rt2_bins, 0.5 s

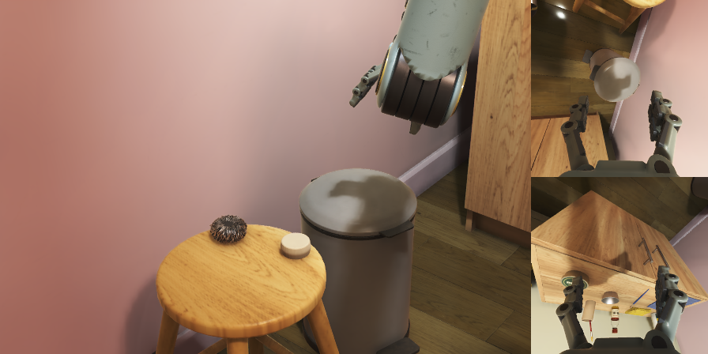R 596 -234 842, 36 0 -93, 0 100 0, 104. L 405 389 591, 19 29 -94, 29 89 34, 91. Camera -890 306 1234, 84 19 -51, 20 -98 -4

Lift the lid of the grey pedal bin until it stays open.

0 100 132 131 128 105 128 0 144 117 71 181 113 76 44
